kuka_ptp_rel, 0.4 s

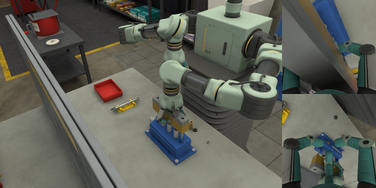R joints 91 14 -69 123 -129 137 134, 340 -19 218, 0 0 -100, -26 97 0, 27, tips 0 -21 133, 19 11 133, -18 11 132. L joints 93 30 -90 108 -123 109 43, 461 110 128, -1 0 -100, 100 0 -1, 28, tips 0 22 132, 20 -11 132, -19 -11 132. Torso joints 326. Base. Camera 893 621 777, -40 -69 -60, -83 55 -7

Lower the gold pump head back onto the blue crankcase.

R: GRIP(26.2)
L: PTP_REL {A1 -0.49, A2 0.14, A3 -0.17, A4 0.22, A5 -0.35, A6 -0.38, A7 0.27}
L: GRIP(13.4)
L: SET_thumb({thumb_x 0.0, thumb_y 1.3, thumb_z 1.3})
L: SET_index({index_x 0.4, index_y -0.4, index_z 1.5})
L: SET_middle({middle_x -1.4, middle_y -1.6, middle_z 1.4})
